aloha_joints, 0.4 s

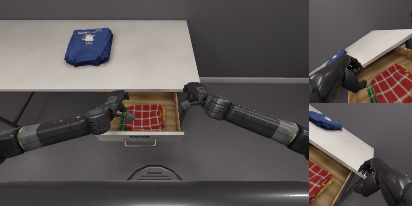R joints 35 51 -66 118 4 -54 75, 454 -154 911, 27 17 -95, 95 9 28, 41, tips 14 19 124, 21 75 125, 4 75 126, -13 75 122, -28 77 109. L joints 36 50 -76 121 -10 -61 87, 424 137 898, 33 -14 -93, -94 5 -34, 33, tips 15 -23 124, 21 -71 125, 4 -71 125, -12 -71 122, -28 -73 109. Torso joints 392. Base. Head 0 57. Camera 60 0 1470, 54 0 -84, 0 -100 0
[0.629, 0.871, -1.329, 2.115, -0.175, -1.061, 1.521, 0.34, 0.015, -0.023, 0.124, 0.021, -0.071, 0.125, 0.004, -0.071, 0.125, -0.012, -0.071, 0.122, -0.028, -0.073, 0.109, 0.612, 0.888, -1.152, 2.054, 0.076, -0.945, 1.301, 0.43, 0.014, 0.019, 0.124, 0.021, 0.075, 0.125, 0.004, 0.075, 0.126, -0.013, 0.075, 0.122, -0.028, 0.077, 0.109, 0.392, 0.000, 0.000, 0.000, 0.002, 1.000]

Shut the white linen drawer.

[0.425, 0.852, -1.405, 2.243, -0.556, -1.286, 1.623, 0.34, 0.015, -0.023, 0.124, 0.021, -0.070, 0.125, 0.004, -0.070, 0.125, -0.012, -0.071, 0.122, -0.028, -0.073, 0.109, 0.534, 1.053, -1.133, 2.196, 0.008, -0.927, 1.355, 0.54, 0.015, 0.012, 0.124, 0.021, 0.081, 0.125, 0.004, 0.081, 0.126, -0.013, 0.082, 0.122, -0.028, 0.084, 0.109, 0.391, 0.000, 0.000, 0.000, 0.001, 0.998]
